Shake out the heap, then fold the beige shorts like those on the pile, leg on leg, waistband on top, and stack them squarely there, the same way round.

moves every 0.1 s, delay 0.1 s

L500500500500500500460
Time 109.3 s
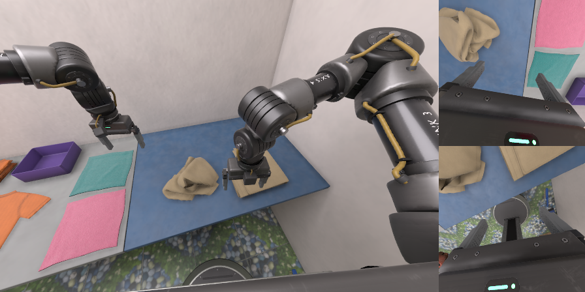C546 R522614313500600500600500508110e577525330 L413603347500600500400500492110e382517297

L501501500500501500460
L502503500500503500460
L504506501500507500460
L506508502500511500471
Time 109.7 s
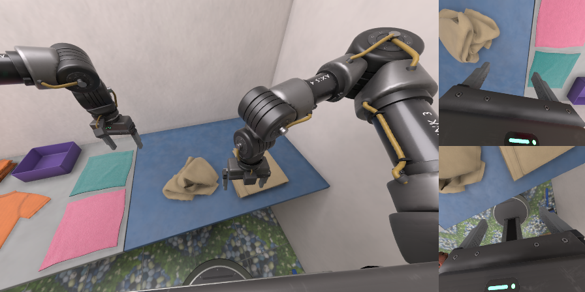C546 R522614313500600500600500508110e577525330 L414604348500600500400500494082e382517298

L509512503500515500500
L510515503500518500500
L511517503500520500500
L511517504500521500500
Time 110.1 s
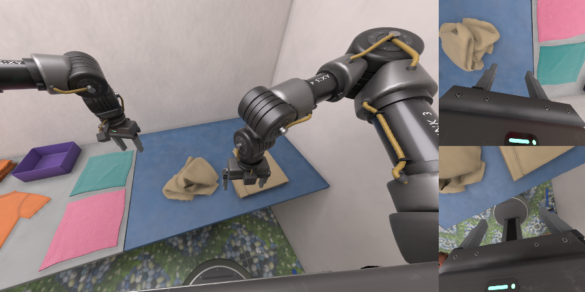C546 R522614313500600500600500508110e577525330 L417609349500600500401500515060e384519300

L512517504500521500500
L512517504500521500500e510505509
L512517504500521500500e511504509
L511517503500521500500e508509509
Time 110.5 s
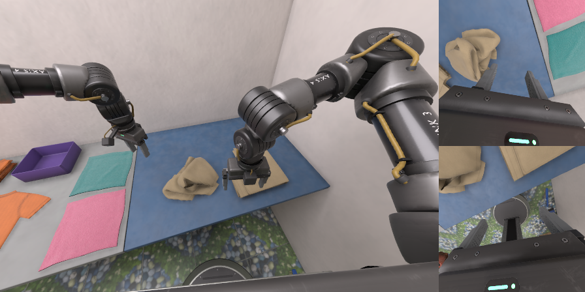C546 R522614313500600500600500508110e577525330 L421615350500600500409500542060e387522304

L511517503500520500500e505515509
L511517504501520500500e505516509
L511517504500521500500e508512509
L512517504500521500500e510509509
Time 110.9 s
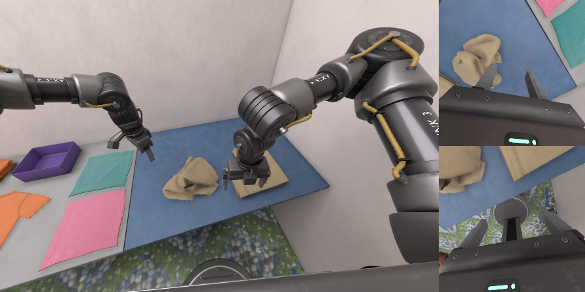C546 R522614313500600500600500508110e577525330 L426622352500600500424500565060e390526307

L512516504500521500500e511506508
L512517503500520500500
L512517504500521500500
L511517504500520500500e507516508
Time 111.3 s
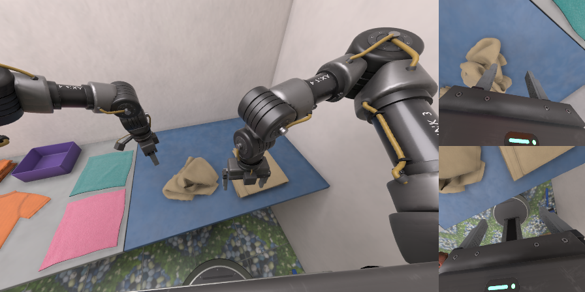C546 R522614313500600500600500508110e577525330 L430629353500600500445500584060e395530311

L511517504501520500500e506516507
L511517503500520500500e508514507
L511517503500521500500
L512517504500521500500
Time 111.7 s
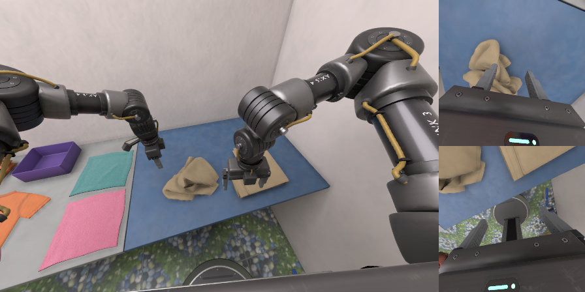C546 R522614313500600500600500508110e577525330 L434635355500600500470500595060e398535314

L512517504500521500500
L512517504500521500500e508516506
L512517503500521499500
L511517503500520499500
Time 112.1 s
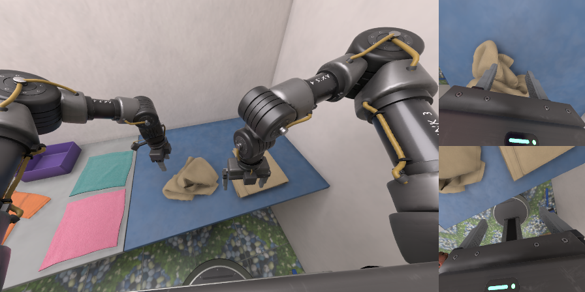C546 R522614313500600500600500508110e577525330 L439642356500600500498500600060e403539317

L510515504501519500500
L510513503501516500500
L507510502500513500500
L505508501500509500500
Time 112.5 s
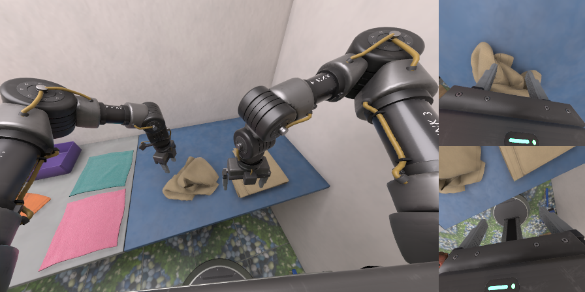C546 R522614313500600500600500508110e577525330 L443648357500600500522500598060e407544319

L502504501500505500500
L501502500
hold
hold
L500500500500501500500
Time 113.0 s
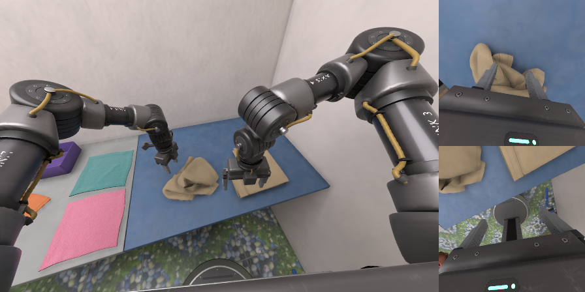C546 R522614313500600500600500508110e577525330 L444649358500600500528500596060e409545320

L501500501500502500500
L501500502500504500500
L503501503500508500500e501506501
L503501505500512500500
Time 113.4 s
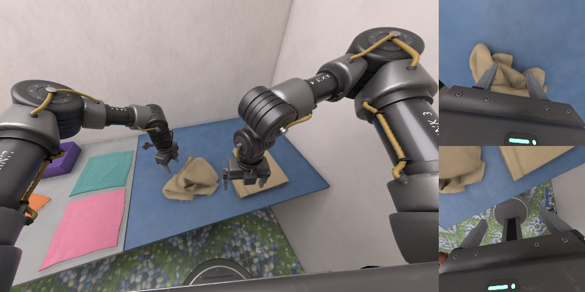C546 R522614313500600500600500508110e577525330 L444649358500600500532500595060e409545320

L504502506500515500500
L505502508501518500500
L506502508501519500500e508504502
L506502508500520500500e507506503
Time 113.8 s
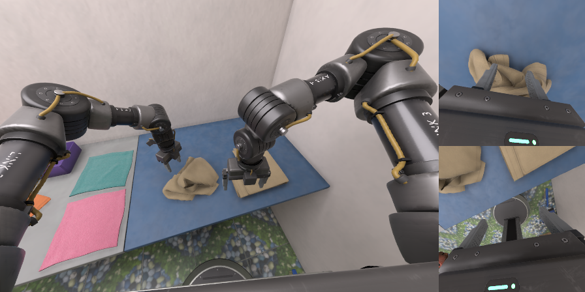C546 R522614313500600500600500508110e577525330 L446651361500600500550500586060e412547321

L506503508500520500500e509506503
L505502509500519500500e512503503
L505504508500519500500e509505503
L506502508500519500500e508506503
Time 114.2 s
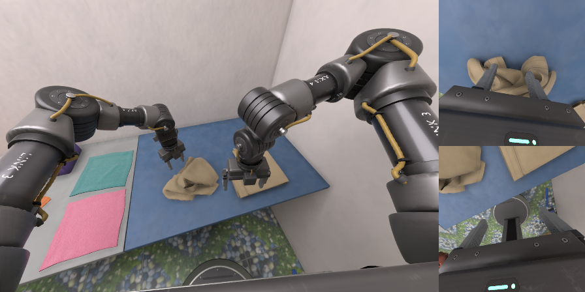C546 R522614313500600500600500508110e577525331 L448652364500600500571500570060e415549322

L506502508500520500500
L505503508500519500500
L505502509501519500500e510503502
L506502508501519500500e508506502
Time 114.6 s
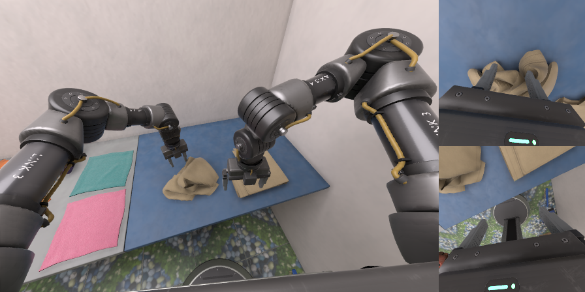C546 R522615313500600500600500508110e577525330 L450653368500600500588500547060e420551323

L506503507500520500500e510506503
L506502508500520500500e512504503
L505503508500520500500e512505502
L506502508500519500500e512506502
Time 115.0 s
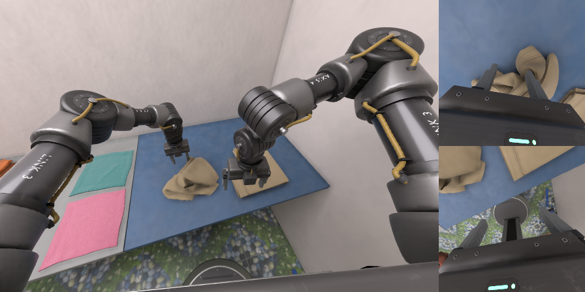C546 R522614313500600500600500508110e577525330 L452653370500600500597500525060e424553324

L506502508500519500500e513505501
L506502509501519500500e512505502
L505503508501519500500e511508502
L505503508500519500500e512510500
